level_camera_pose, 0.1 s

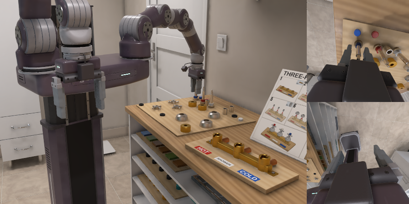R -178 231 722, 0 100 0, -76 0 -65, 94. L 229 431 1644, -1 100 0, 41 0 -91, 38. Base. Camera 491, 0 29 96, 100 1 0
R456558430500600500424500435094 L557608661499600500541500409038 B500500500

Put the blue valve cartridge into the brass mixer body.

L557608661499600500541500409000
